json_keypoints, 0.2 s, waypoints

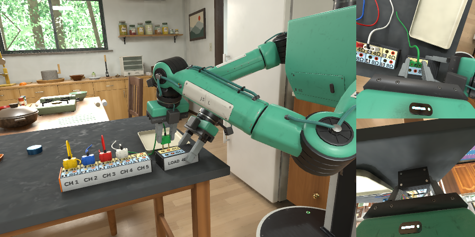R 616 25 23, 64 16 -75, -24 97 0, 65. L 670 21 84, 8 -33 -94, -97 -24 0, 31. Camera 764 689 321, -19 -95 -26, -98 21 -5
{"right": {"points": [538.8, 6.1, 112.9, 626.1, -15.7, 22.9, 605.6, 66.6, 23.1]}, "left": {"points": [660.0, 60.3, 197.2, 645.0, 14.9, 84.2, 694.7, 27.1, 84.3]}}

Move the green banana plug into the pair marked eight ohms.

{"right": {"points": [542.8, 5.6, 100.0, 627.1, -11.4, 8.3, 609.1, 61.2, 8.9]}, "left": {"points": [661.0, 60.2, 201.5, 660.7, 18.6, 88.5, 680.1, 23.4, 88.5]}}
